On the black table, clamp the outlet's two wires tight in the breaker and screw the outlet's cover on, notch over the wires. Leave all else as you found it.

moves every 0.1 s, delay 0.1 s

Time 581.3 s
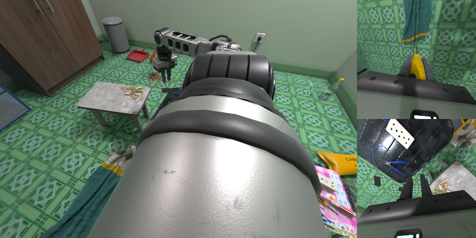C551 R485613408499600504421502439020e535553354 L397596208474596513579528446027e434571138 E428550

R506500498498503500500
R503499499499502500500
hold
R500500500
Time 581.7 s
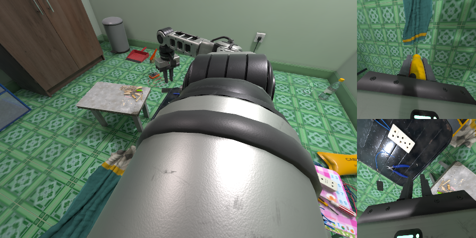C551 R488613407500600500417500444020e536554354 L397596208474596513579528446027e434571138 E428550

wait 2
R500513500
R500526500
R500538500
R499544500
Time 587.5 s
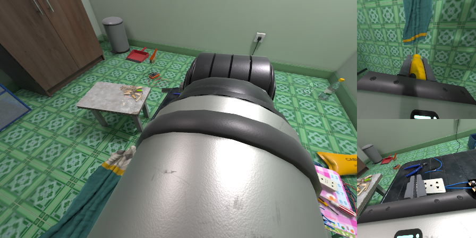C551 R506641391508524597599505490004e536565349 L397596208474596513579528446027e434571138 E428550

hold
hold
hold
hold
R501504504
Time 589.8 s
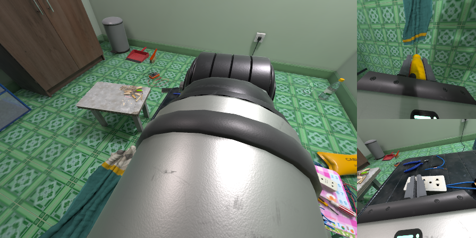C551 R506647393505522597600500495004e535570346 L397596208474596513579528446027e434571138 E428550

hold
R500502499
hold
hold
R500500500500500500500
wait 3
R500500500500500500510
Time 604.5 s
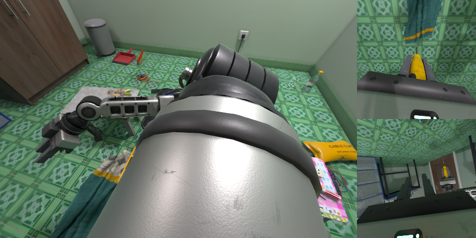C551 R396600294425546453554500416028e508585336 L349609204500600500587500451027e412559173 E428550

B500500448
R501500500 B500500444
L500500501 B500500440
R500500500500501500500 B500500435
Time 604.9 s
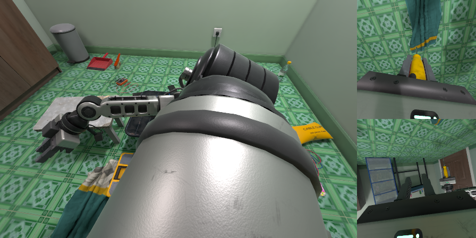C550 R395597297424547455551500414028e507583336 L345606209500600500586500449027e409557174 E428550

B500500431
R500500500 L500499500 B500500428
B500500426
B500500423
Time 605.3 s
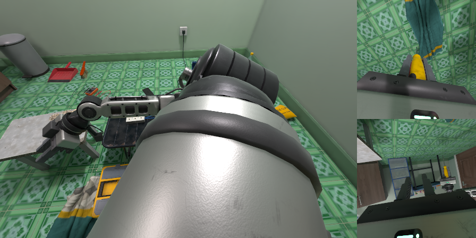C550 R398598295423547456550500413028e510583333 L348607207500600500586500449027e411557173 E428550

B500500421
B500500419
R500500500 B500500418
B500500417
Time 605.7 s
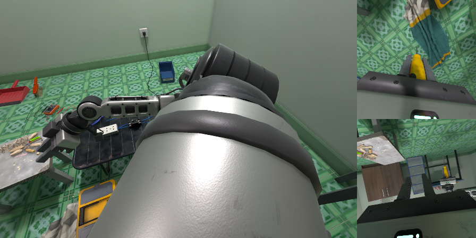C551 R402597300423547456550500413028e514583338 L352606212500600500586500448027e414557178 E428550

B500500417
B500500418
B500500419
B500500420
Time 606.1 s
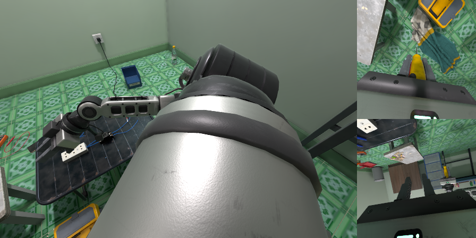C551 R397597297424547455550500414028e509583335 L347606209500600500586500449027e411557174 E428550

B500500421
B500500424
B500500427
B500500430
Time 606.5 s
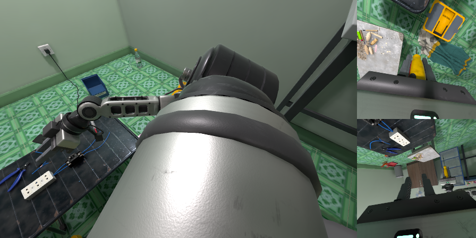C551 R397597296424546455551500414028e509582334 L348606207500600500586500449027e411556173 E428550

B500500433
B500500437
B500500441
B500500446
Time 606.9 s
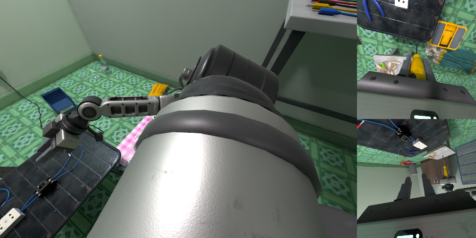C552 R396599298423546456550500413028e509584335 L346608210500600500585500448027e408558175 E428550

B500500451
L500500499 B500500456
R500500499 B500500462
B500500468
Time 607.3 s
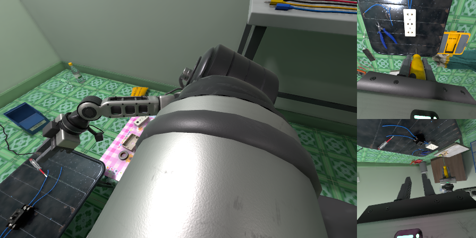C551 R396598297424546455551500414028e508583336 L347607208500600500586500450027e411557174 E428550

B500500474
R499500500 B500500479
B500500486
R499500499500499500500 L500499499 B500500492
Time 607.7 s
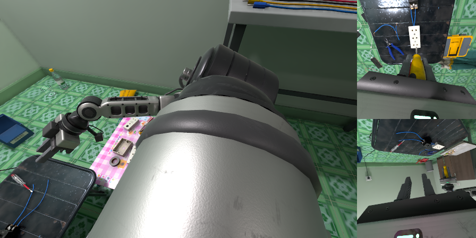C551 R395595294424546454552500414028e506581334 L346604205500600500587500450027e410555171 E428550

R500500499
L500500499
hold
hold
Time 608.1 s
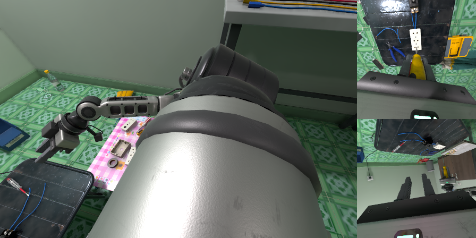C551 R396596296425546452554500416028e506581338 L349604206500600500587500451027e413555173 E428550

hold
R500500500 E504500
E519500
E543500
E573500
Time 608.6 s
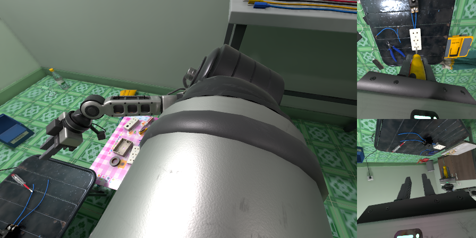C551 R395595295424547455551500414028e507581334 L346604206500600500586500449027e409555172 E430550

E601500
E626500
E645500
E657500
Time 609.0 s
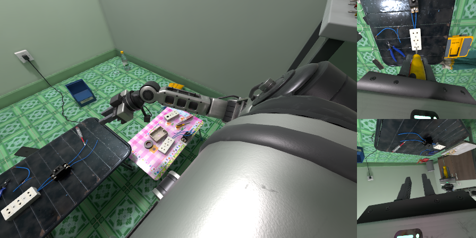C551 R433596331412546487514500401028e551581323 L353605268500600500560500420027e398555212 E456550

E662500
E659500
E649500
E632500
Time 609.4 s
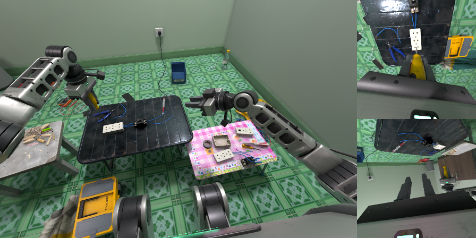C551 R507594351425546546448500415028e593580270 L406603354500600500495500400027e405554282 E492551

E609500
E581500
E549500
hold
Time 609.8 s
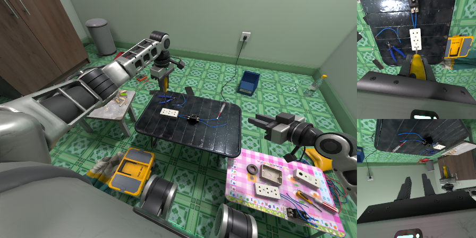C551 R569596330457546578412500452028e604581217 L482604383500600500446500416027e446555321 E523551

hold
hold
hold
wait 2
L500506501
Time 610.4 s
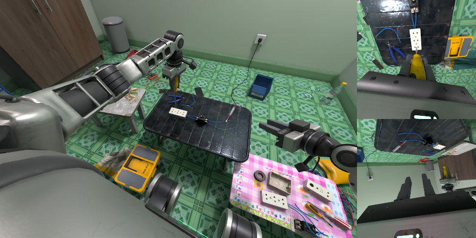C551 R577596324464546581409500459028e602581209 L495604384500600500439500421027e453555325 E526551

L500511501
L500508500
hold
hold
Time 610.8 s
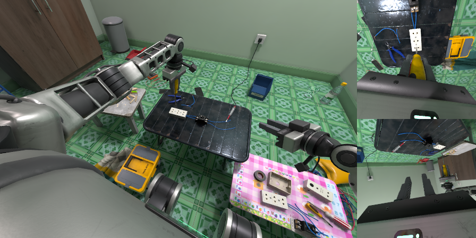C551 R577596324464547581409500459028e602581209 L495608384500600500439500421027e454556325 E526551

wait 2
L500501501500493500500
L499503501500485500500
L499508500500477500500
L499513500500471500500
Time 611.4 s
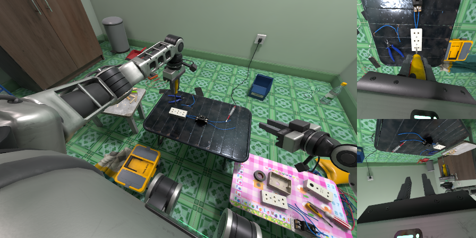C551 R577596324464546581409500459028e602581209 L495608384500600500449500414027e454556324 E526551

L499516500500468500500
L499516501501468500500
L499511501501474500500
L500506500500482500500
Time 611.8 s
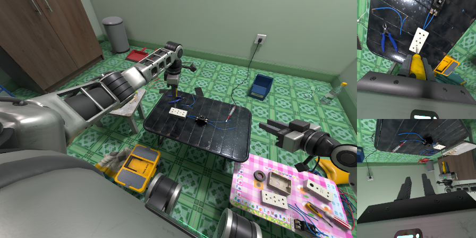C551 R577596324464547581409500459028e602581209 L494615384500600500493500400027e456560323 E526551

L501502500500491500500
L500500500
hold
L500499500500500500500
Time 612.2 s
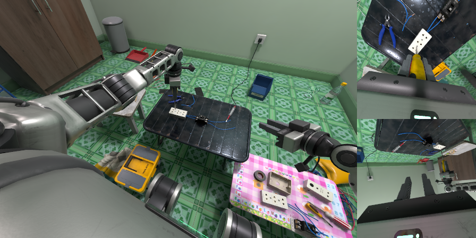C551 R577596324464546581409500459028e602581209 L494616384500600500510500401027e457560322 E526551

L500500500
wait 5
L501502499
L501505499500501500500
L501506499
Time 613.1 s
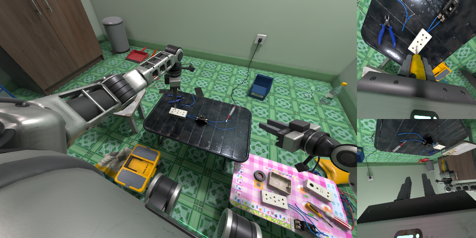C551 R577596324464546581409500459028e602581209 L494617384500600500510500401027e457561322 E526551

L500505499
hold
L499502500
L500502500
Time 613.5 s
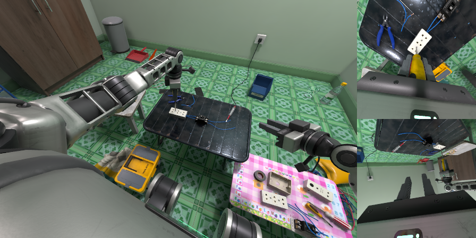C551 R577596324464546581409500459028e602581209 L494619384500600500509500400027e457561322 E526551

L500502500
L500501500
L500501500
L500501500
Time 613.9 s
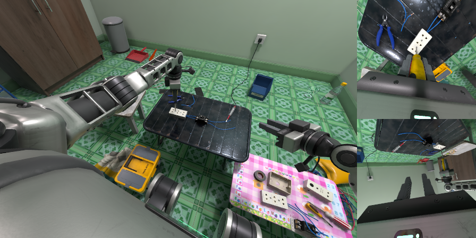C551 R577596324464546581409500459028e602581209 L494620384500600500509500400027e457561322 E526551

L500502499
hold
hold
hold
L499502499499514500500
